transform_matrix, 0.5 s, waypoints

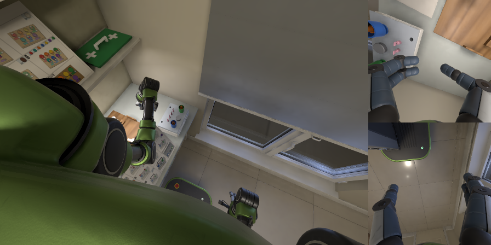R 152 -219 70, 11 0 -99, 99 0 11, 126, tips 0 -75 146, 12 74 147, -12 74 147. L 463 456 202, 0 -7 -100, -29 95 -7, 38, tips 0 28 130, 12 -27 131, -12 -26 131. Base. Head 25 62. Camera 90 28 991, 43 20 -88, 42 -91 0
right matrix: -0.004 0.994 0.107 0.152 1.000 0.004 0.000 -0.219 0.000 0.107 -0.994 0.070; gripper: 0.126; thumb: 0.000 -0.075 0.146; index: 0.012 0.074 0.147; middle: -0.012 0.074 0.147
left matrix: -0.956 -0.294 -0.003 0.463 -0.293 0.953 -0.071 0.456 0.023 -0.067 -0.998 0.202; gripper: 0.038; thumb: 0.000 0.028 0.130; index: 0.012 -0.027 0.131; middle: -0.012 -0.026 0.131
base: 0.000 0.000 0.000
head: 0.436 1.082

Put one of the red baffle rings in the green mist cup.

right matrix: -0.004 0.994 0.108 0.152 1.000 0.004 0.001 -0.219 0.000 0.108 -0.994 0.070
left matrix: -0.555 -0.832 0.019 0.390 -0.832 0.554 -0.031 0.610 0.015 -0.033 -0.999 0.157; middle: -0.012 -0.027 0.131
head: 0.437 1.082
